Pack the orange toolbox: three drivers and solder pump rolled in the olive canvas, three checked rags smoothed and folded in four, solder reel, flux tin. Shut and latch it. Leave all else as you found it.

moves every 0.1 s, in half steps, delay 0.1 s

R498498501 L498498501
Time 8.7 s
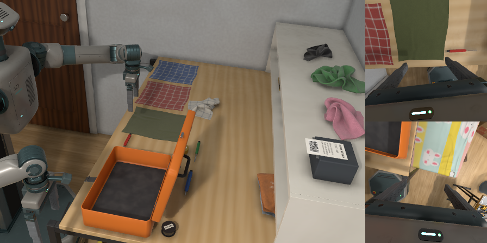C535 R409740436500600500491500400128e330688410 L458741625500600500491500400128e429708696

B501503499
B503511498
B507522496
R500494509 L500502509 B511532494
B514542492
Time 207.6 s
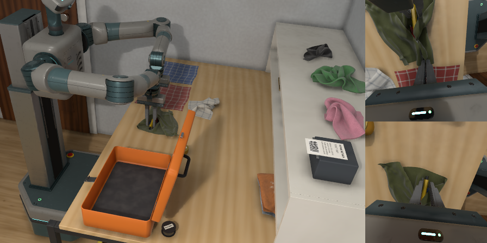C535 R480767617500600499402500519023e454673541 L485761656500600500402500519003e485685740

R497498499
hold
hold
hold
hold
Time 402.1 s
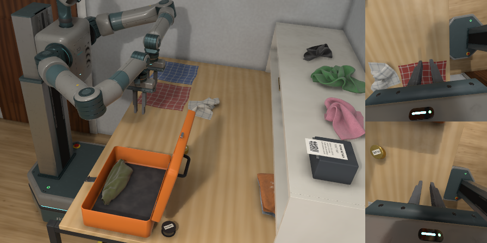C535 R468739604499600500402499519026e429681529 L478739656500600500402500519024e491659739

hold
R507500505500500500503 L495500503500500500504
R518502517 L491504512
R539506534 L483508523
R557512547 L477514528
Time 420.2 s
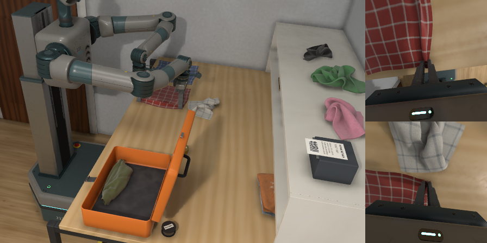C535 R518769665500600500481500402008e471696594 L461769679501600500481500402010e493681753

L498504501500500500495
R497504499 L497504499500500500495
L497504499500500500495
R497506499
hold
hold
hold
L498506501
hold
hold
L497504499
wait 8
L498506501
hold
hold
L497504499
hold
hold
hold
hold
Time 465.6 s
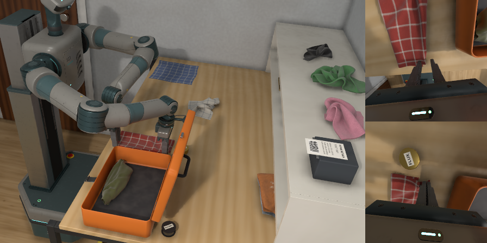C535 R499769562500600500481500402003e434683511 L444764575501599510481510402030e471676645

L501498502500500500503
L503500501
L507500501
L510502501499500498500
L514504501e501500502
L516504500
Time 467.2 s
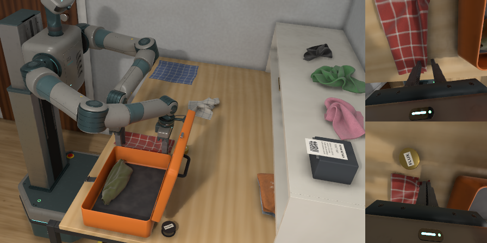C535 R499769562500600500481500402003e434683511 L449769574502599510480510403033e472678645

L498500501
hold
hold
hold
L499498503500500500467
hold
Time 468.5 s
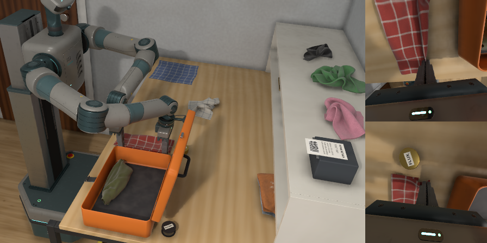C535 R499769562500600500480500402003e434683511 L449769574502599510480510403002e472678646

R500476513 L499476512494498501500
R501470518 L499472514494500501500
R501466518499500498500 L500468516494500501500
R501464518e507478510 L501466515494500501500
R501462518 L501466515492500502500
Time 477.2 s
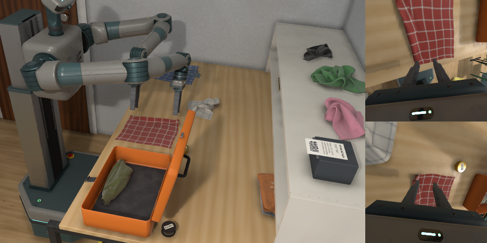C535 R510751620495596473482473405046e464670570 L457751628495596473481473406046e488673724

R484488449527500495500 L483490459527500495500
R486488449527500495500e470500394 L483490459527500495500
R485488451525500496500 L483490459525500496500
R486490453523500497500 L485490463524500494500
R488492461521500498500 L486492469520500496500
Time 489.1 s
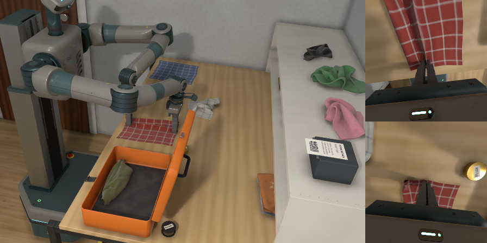C535 R510769609500600500480500402003e458684544 L453769620500600500480500402007e489676691

hold
L499502503
hold
hold
L498502501500500500495
hold
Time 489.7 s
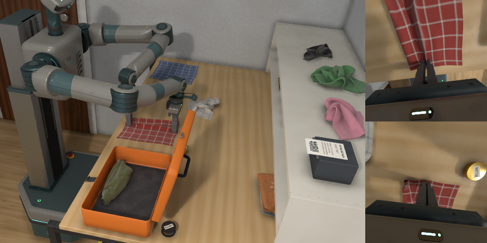C535 R510769609500600500480500402003e458684544 L453769620501600500481500402002e489675691

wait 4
R497502499 L498500501
R497498499 L498496501
R497490499 L498490501
R497482499 L498482501
R497472499 L498474501
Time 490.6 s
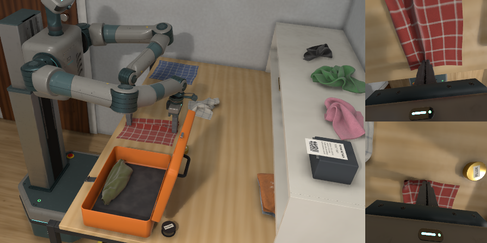C535 R510769609500600500480500402003e457684544 L453768620501600500481500402002e489675692

R497468499 L498470501
R497468499 L498468501499500503500
R497468499 L497468499
R497466499498498501500 L499466498
R497464499 L499466498
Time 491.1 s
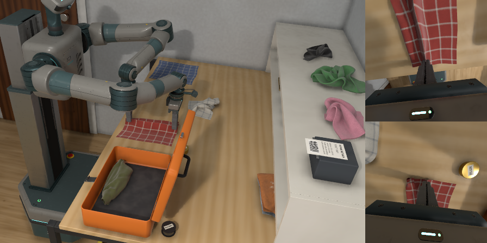C535 R510762608500600500480500402003e457680543 L453762620499600500481500402002e489671693

R497462499 L499462498
R497458499 L497460499
R498452496 L496454497
R496450497 L498450496
R496448497 L498448496
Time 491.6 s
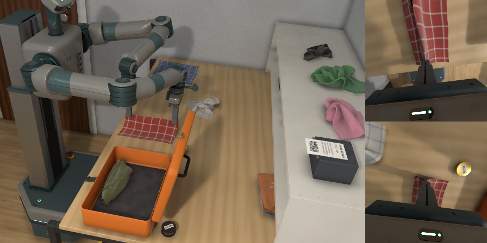C535 R510753608500600500481500402003e456675542 L453752619499600500481500402002e487665694

R496446497 L498448496
R498446496 L498448496
R498448496 L496448497e490466503
R498450496 L498450496
R496456497 L498456496
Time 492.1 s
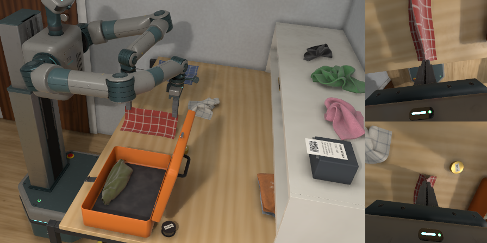C535 R510741607500600500481500402003e455669542 L453741618499600500481500402002e486657695

R496466497 L497466499
R497476499 L497478499
L498488501
R498494501
hold
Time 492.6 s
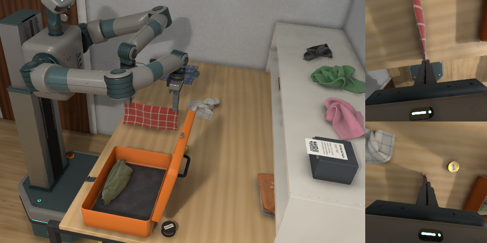C535 R509737606500600500481500402003e454667542 L453737618499600500481500402002e485655695

hold
hold
hold
hold
hold
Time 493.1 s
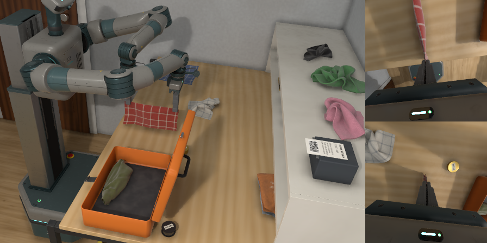C535 R509737606500600500481500402003e454667542 L453737618499600500481500402002e485655695

hold
hold
hold
hold
hold
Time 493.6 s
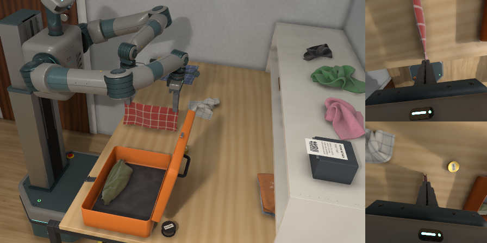C535 R509737606500600500481500402003e454667542 L453737618499600500481500402002e485655695

hold
hold
hold
hold
hold
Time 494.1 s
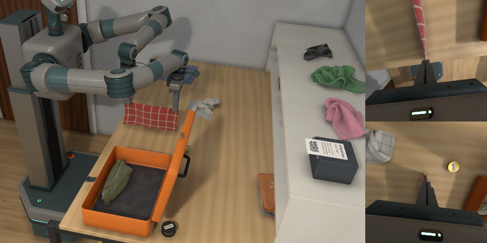C535 R509737606500600500481500402003e454667542 L453737618499600500481500402002e485655695

hold
hold
hold
hold
R499500503 L497500504
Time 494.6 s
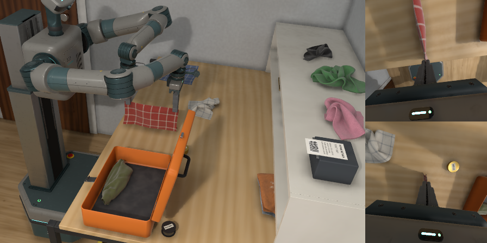C535 R509737606500600500481500402003e454667542 L453737618499600500481500402002e485655695

R501504506497500499500 L498504505497500499500
R502510512494500501500 L499510512494500501500
R503514519491500500500e517500536 L501516518491500500500
R506520524489500501500e520500546 L500522525489500501500
R508524528489500501500 L501526527488500502500
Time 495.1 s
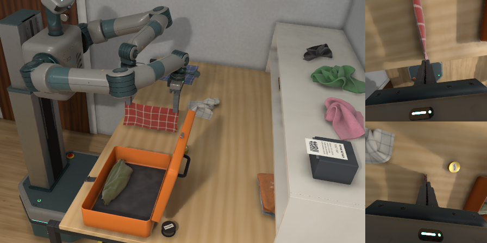C535 R511740609499600495481495402003e456666547 L453740621499600495481495402002e486657700

R505528531488500502500 L503528530488500502500
R505530531487500500500 L504530532488500502500
R505530534487500500500 L503530535488500502500
R505530534488500502500 L505530534488500502500
R505530534488500502500 L505532534488500502500
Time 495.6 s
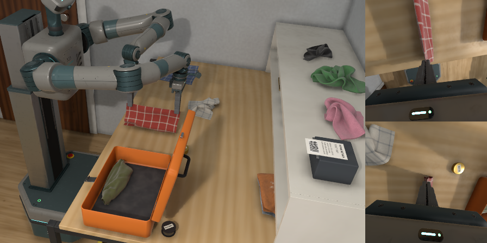C535 R512747616497599485481485403003e461669559 L454747628497599485481485403002e488665713

R505530534488500502500 L504532532488500502500
R504530532487500500500 L504532532488500502500
R504530532488500499500 L504530532488500502500
R505528531489500501500 L504528532489500501500
R504526529489500501500 L504526529489500501500
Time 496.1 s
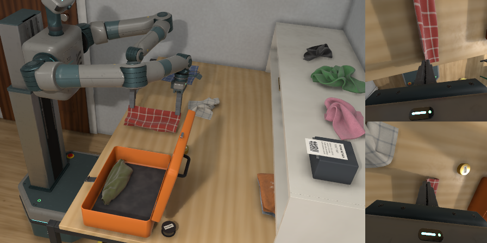C535 R513753623496597477481477405003e465673572 L456753634496597477481476405002e487674728

R504524528488500502500 L504526528489500501500
R503524526489500501500 L504524525488500502500
R503522526489500501500 L503522526488500502500
R504522525489500501500 L503522526488500502500
R504522525488500502500 L503522526489500501500e480526561
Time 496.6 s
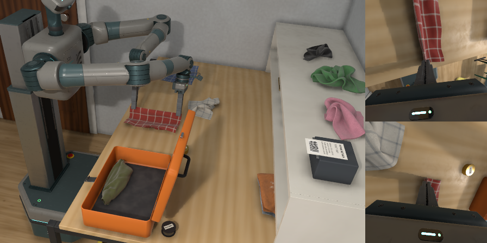C535 R515759630494595468482468407003e467677584 L457759641494594467482467407002e484682742

R504522525489500501500 L503522526490500503500e478528557
R502520524489500501500 L503520523490500503500e477528555
R502518521489500501500 L502520521490500503500
R501516520491500500500 L501518520491500500500
R501514518491500500500 L502514517491500500500
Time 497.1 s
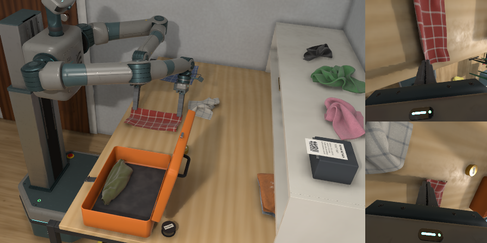C535 R516764635492592462482461410003e467682597 L458764646493592461482461410002e480688753

R499512514493500499500 L501514515494500501500
R500512513493500499500 L500512513494500501500
R502510512494500501500 L500510513494500501500
R499510512494498501500 L499510512494500501500
R500506509 L500508509
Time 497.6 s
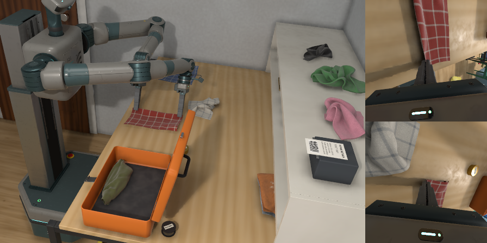C535 R516767638492590456482456412003e466686606 L459767649492590456483456412002e476691761

R498504505496500500500 L498504505496500502500
hold
hold
hold
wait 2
R496498497
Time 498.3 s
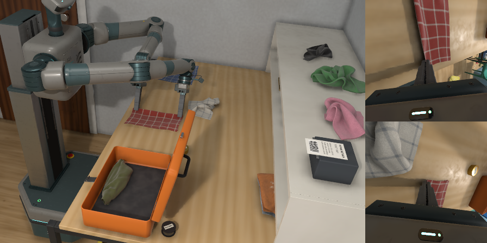C535 R517767639491589455482454413003e465687608 L459767650491589455483454413002e474692763

R497498495 L498498496
hold
hold
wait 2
R497498499500500500515 L497498499499500498514
R497498499500500500514
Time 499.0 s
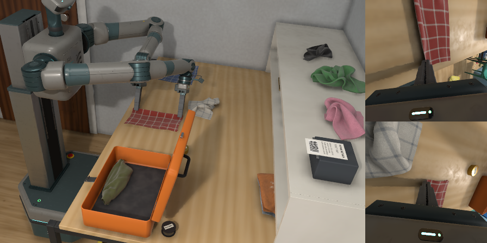C535 R517767638491589455482454413003e465687608 L459767650491589455483454413002e474692762

hold
hold
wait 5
R495496498
hold
hold
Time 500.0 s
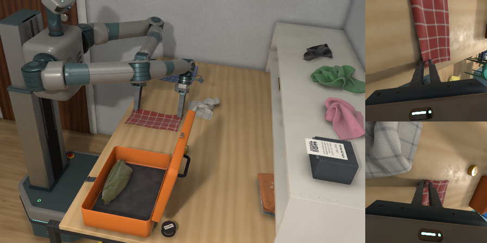C535 R516767639491589455482454413017e465687608 L459767650492589455483454413016e474693763

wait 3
R497498499501498502500 L496500497
hold
hold
L497498499
R497496499 L497496499502500499500
R497494499502500499500 L498494501
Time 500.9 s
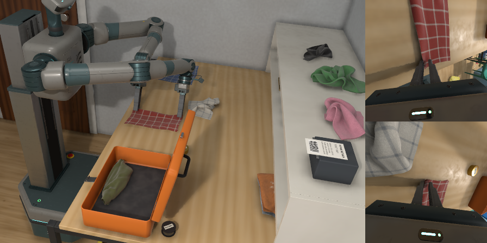C535 R516767639491589455484454413017e465687608 L459767650492589455483454413016e474693762

R498490501504500498500 L498490501
R497484504 L500486504504500500500
R498480505505500497500 L499482507506500499500
R499478507506500499500 L499478507506500499500
R499478507506500499500 L498478508506500499500
